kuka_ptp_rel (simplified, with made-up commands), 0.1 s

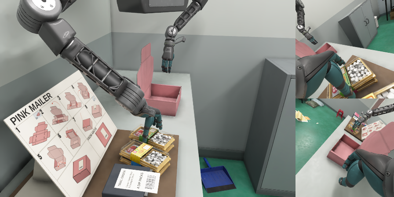R joints -47 87 -25 135 -119 33 107, 85 -279 950, 7 -13 -99, -42 89 -15, 31, tips 15 24 124, 21 70 125, 3 69 125, -13 71 122. L joints -32 67 -94 99 -115 -36 101, -232 256 878, 0 -7 -100, -14 99 -7, 94, tips 15 9 124, 21 -98 127, 4 -102 126, -12 -103 122. Torso joints 576. Base. Camera -717 851 1358, 60 -69 -40, -75 -66 1

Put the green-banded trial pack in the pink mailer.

R: PTP_REL {A1 0.02, A2 -0.10, A3 0.00, A4 -0.01, A5 -0.03, A6 0.08, A7 -0.02}
R: GRIP(30.9)
L: PTP_REL {A1 0.30, A2 -0.53, A3 -0.05, A4 -0.83, A5 -0.33, A6 0.04, A7 0.63}
